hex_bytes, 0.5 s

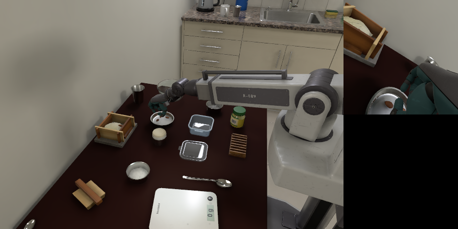R -74 725 1011, -8 100 5, -82 -10 57, 2, tips 18 32 104, 19 63 105, 6 36 87, -8 32 78, -18 32 71. Base. Camera 768, 0 58 81, 100 0 0

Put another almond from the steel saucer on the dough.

7BC7E78127F48078B1F9F800800800800800800800800800800800800800800800800800800
